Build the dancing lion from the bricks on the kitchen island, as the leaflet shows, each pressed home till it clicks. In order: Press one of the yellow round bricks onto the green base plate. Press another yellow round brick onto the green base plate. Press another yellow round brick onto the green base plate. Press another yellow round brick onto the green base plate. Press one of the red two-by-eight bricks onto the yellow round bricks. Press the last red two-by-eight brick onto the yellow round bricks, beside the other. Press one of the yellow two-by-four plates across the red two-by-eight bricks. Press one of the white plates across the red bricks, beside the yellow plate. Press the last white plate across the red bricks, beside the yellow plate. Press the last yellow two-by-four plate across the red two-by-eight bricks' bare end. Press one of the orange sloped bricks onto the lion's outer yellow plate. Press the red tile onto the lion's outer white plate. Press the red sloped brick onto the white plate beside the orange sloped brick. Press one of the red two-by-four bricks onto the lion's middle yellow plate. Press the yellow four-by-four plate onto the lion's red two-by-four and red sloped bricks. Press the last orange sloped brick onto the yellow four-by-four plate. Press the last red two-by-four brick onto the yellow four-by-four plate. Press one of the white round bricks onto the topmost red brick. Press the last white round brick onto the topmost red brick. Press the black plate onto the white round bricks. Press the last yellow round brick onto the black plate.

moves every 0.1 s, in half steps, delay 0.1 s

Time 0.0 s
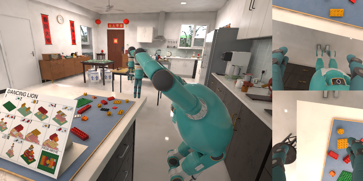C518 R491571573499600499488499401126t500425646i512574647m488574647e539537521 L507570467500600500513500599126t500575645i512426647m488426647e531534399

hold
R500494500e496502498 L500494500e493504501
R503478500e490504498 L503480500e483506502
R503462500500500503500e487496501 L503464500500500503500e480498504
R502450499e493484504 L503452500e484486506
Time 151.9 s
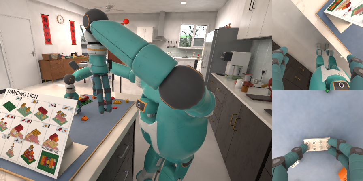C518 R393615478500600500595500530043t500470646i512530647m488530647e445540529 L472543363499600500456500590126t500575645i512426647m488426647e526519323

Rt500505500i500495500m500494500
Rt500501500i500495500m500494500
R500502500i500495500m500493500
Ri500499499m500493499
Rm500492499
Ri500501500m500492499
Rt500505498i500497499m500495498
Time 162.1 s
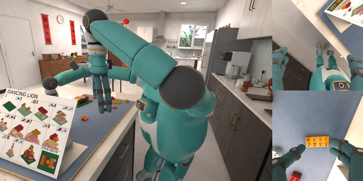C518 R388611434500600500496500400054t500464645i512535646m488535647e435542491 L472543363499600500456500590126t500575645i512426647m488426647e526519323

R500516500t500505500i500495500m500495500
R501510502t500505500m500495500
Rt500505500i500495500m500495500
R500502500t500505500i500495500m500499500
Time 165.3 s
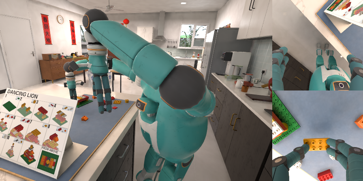C518 R391596491500600500553500415037t500473645i512528647m488527646e451533535 L472543363499600500456500590126t500575645i512426647m488426647e526519323

R503492604502470499500
R504498605502470499500
R505504604500468500500
R504508602499468498500
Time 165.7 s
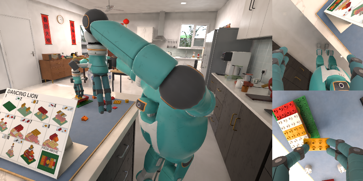C518 R392594514500600500571500430037t500473645i512528647m488527646e459533545 L472543363499600500456500590126t500575645i512426647m488426647e526519323

R504510597500470500500
R503510582500476500500
R503510564502480499500
R501510541502486499500
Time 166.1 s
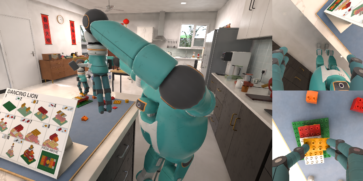C518 R393596535500600500584500446037t500473645i512528647m488527646e466533551 L472543363499600500456500590126t500575645i512426647m488426647e526519323

R500510521
R499506508500498500500
hold
hold
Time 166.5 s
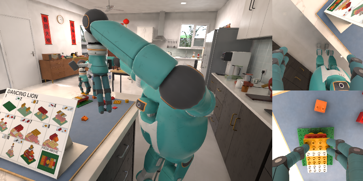C518 R393598541500600500588500452037t500473645i512528647m488527646e466533552 L472543363499600500456500590126t500575645i512426647m488426647e526519323

R498504501
R498508504498500501500
R498512504
R498514504498498501500
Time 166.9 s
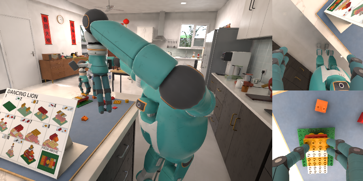C518 R393599542500600500588500452037t500473645i512528647m488527646e466534552 L472543363499600500456500590126t500575645i512426647m488426647e526519324

R500514503
R498510501498500501500
hold
hold
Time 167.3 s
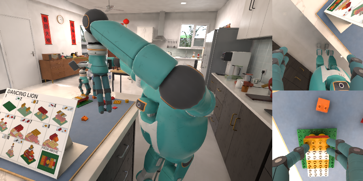C518 R392602542499600499588500453037t500473645i512528647m488527646e466534552 L472543363499600500456500590126t500575645i512426647m488426647e526519324

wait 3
Rt500518494i500486496m500487497
Rt500521492i500483495m500484496
R500500497499500498500
R500502497m500484495
R499504498
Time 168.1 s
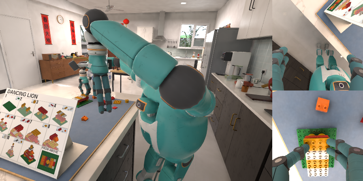C518 R392602542499600498588500453037t500473645i512528647m488527647e466534552 L472543363499600500456500590126t500575645i512426647m488426647e526519324

R500508500
R500512500
R500516500
R500524500t500524490i500480494m500482494
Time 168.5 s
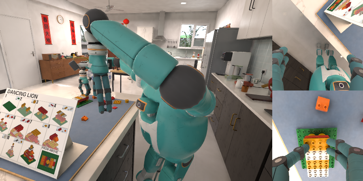C518 R392603542499600498588500453037t500473645i512528647m488527646e466534552 L472543363499600500456500590126t500575645i512426647m488426647e526519324

R500532500t500527489i500478493m500479494
R500536500t500530487i500476492m500477493
R500532500
hold
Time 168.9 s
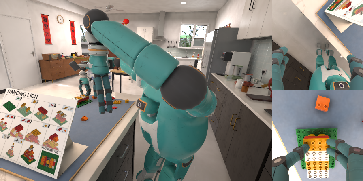C518 R393604542498600498588500453037t500473645i512527646m488527646e466535552 L472543363499600500456500590126t500575645i512426647m488426647e526519324

R498526501
R498518501
R498510501
R500508500
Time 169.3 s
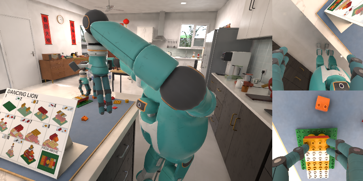C518 R392604542499600498588500453037t500473645i512527646m488527646e466535552 L472543363499600500456500590126t500575645i512426647m488426647e526519323

R500506500
hold
hold
hold
hold
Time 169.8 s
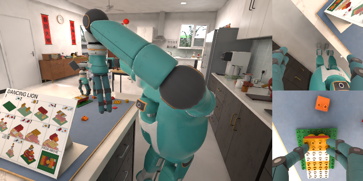C518 R392604542499600498588499453037t500473645i512527646m488527646e466535552 L472543363499600500456500590126t500575645i512426647m488426647e526519323

R500504500t500527489i500479493m500480494
Rt500515495i500489497m500490498
R500502500t500499499i500501499m500502500
Rt500493501i500506500m500506501
R500498500t500492501i500507501m500507501
R500494500t500493501i500506501m500507501
R500488494500496500500t500497500i500502500m500503500
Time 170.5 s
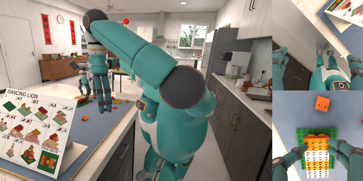C518 R393603542500600498588499453048t500467646i512532647m488532647e466535552 L472543363499600500456500590126t500575645i512426647m488426647e526519324

R504482489500492500500t500501500i500499500m500499500
R507482478500486500500t500506499i500495499m500495499
R511486467500478500500t500503500i500497500m500497500
R515494456500470500500t500506499i500495499m500495499
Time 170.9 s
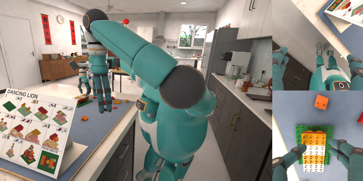C518 R394600538499600498592500460046t500468645i512531646m488531646e467534552 L472543363499600500456500590126t500575645i512426647m488426647e526519324

R518502447502466499500t500500501i500499500m500499500
R518506445502464499500t500499500
R518506442500462500500i500501500
R518506442500462500500t500499500e496494493
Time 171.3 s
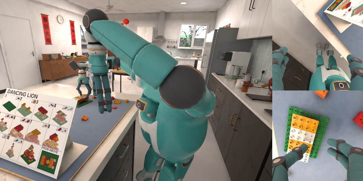C518 R397600527500600499599500485043t500469646i512529646m488529646e467533552 L472543363499600500456500590126t500575645i512426647m488426647e526519324

R518506445500462500500e493494492
R518506445499462498500e489498491
R520508443499462498500
R518506442500462500500
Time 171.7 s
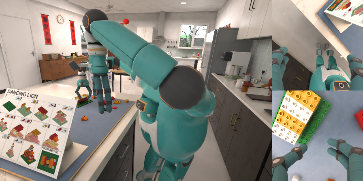C518 R401601514500600499599500514044t500469646i512530646m488529646e466532551 L472543363499600500456500590126t500575645i512426647m488426647e526519323

R520506443500464500500
R518506445500464500500
R518508445500464500500
R520508443499464498500
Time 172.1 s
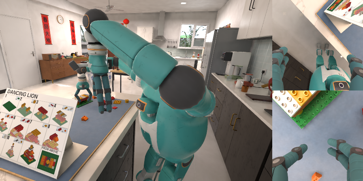C518 R405602501500600499591500541044t500469646i512530646m488529646e463533549 L472543363499600500456500590126t500575645i512426647m488426647e526519323

R520506443499464498500
R517506443500464500500
R517506443500462500500
R520506443500462500500e478498474
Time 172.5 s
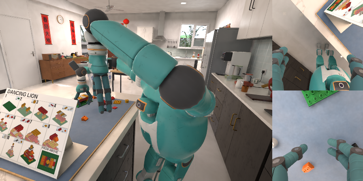C518 R409604489500600500576500565044t500469646i512530646m488529646e459533545 L472543363499600500456500590126t500575645i512426647m488426647e526519323

R520506443500462500500e478494471
R518504442500462500500e477498470
R518506445500462500500e475508471
R518506445500464500500e475506468
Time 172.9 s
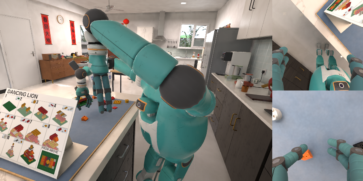C518 R413605476500600500554500584044t500469646i512530646m488529646e454533539 L472543363499600500456500590126t500575645i512426647m488426647e526519324

R518506445500464500500
R515502450498468501500
R516508460500474500500
R512504471500480500500
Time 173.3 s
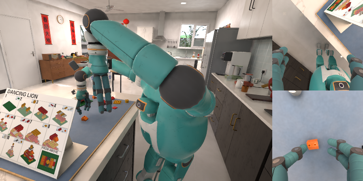C518 R417606465500600500531500595044t500469646i512530646m488529646e449534532 L472543363499600500456500590126t500575645i512426647m488426647e526519324

R506502482500488500500
R502500490500494500500
hold
hold
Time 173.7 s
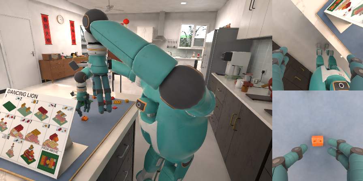C518 R418606461500600500523500597044t500469646i512530646m488529646e446535529 L472543363499600500456500590126t500575645i512426647m488426647e526519323

hold
R498508501500502500500
R498516501
R498524501500504500500
R497528500
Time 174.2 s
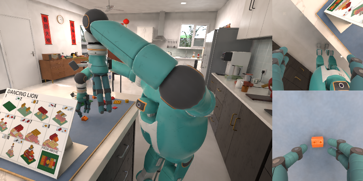C518 R418609462500600500524500597044t500469646i512530646m488529646e446536529 L472543363499600500456500590126t500575645i512426647m488426647e526519323

R499530498
R500526500t500504500i500496500m500496500
R500516500t500505500
R500510500t500505500i500496500m500496500
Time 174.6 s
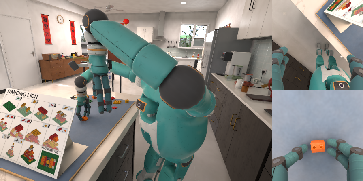C518 R418615462500600500525500597041t500470646i512528646m488528646e445538528 L472543363499600500456500590126t500575645i512426647m488426647e526519323

Rt500505500i500496500m500496500
R501502502500502500500t500505500i500496500m500496500
Rt500505500i500496500m500496500
Rt500505500i500496500m500496500
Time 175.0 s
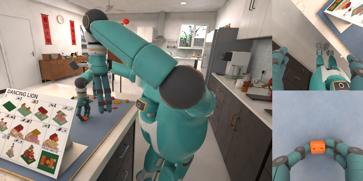C518 R418615462500600500526500597030t500476646i512523646m488524646e445538528 L472543363499600500456500590126t500575645i512426647m488426647e526519323

Rt500500499i500499500m500501500
Rt500511496i500493498m500492498
Rt500523490i500484494m500484494
Rt500530485i500477491m500476491
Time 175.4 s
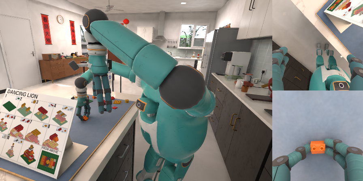C518 R418615462500600500526500597027t500478645i512522646m488523646e445538528 L472543363499600500456500590126t500575645i512426647m488426647e526519323

R499498498t500528486
R499494498i500477491
R498488501t500527487m500476491
R498480507499496498500
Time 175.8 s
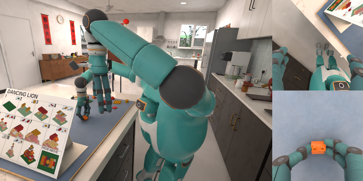C518 R418615462500600500526500597025t500480644i512522646m488522646e445538528 L472543363499600500456500590126t500575645i512426647m488426647e526519323

R496472514499492498500
R491470529500486500500
R485472544500480500500
R479480558500472500500
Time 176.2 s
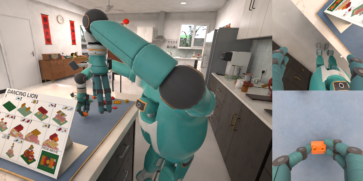C518 R416609466500600500518500598025t500480644i512522646m488522646e448536531 L472543363499600500456500590126t500575645i512426647m488426647e526519323

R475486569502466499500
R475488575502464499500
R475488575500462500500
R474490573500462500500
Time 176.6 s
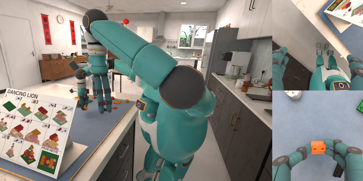C518 R411605481500600500493500600025t500480644i512522646m488522646e454535540 L472543363499600500456500590126t500575645i512426647m488426647e526519323

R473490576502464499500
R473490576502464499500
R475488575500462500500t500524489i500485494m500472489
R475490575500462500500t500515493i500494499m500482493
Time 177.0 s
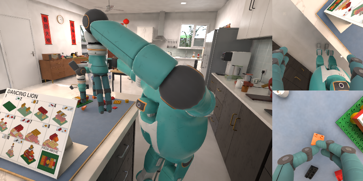C518 R405603498500600500466500594000t500499637i512504639m488507641e460534546 L472543363499600500456500590126t500575645i512426647m488426647e526519323

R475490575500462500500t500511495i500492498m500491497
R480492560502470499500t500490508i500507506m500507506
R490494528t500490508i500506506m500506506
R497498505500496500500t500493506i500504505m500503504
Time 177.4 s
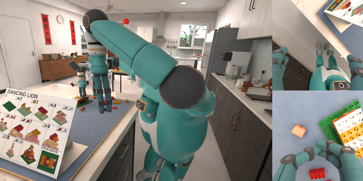C518 R401601512500600500445500583000t500497641i512507643m488507644e464534550 L472543363499600500456500590126t500575645i512426647m488426647e526519323

Rt500499503i500499502m500498502
Rt500503501i500496500m500495500
R500500500t500492500i500506500m500506500
Rt500483500i500516500m500516500
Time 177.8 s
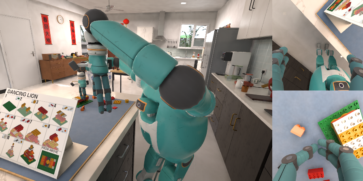C518 R401601512500600500444500583000t500493646i512508646m488507647e464534550 L472543363499600500456500590126t500575645i512426647m488426647e526519323

R500498500t500477500i500522500m500523500
R500496500t500483500
R500496500
R500496500
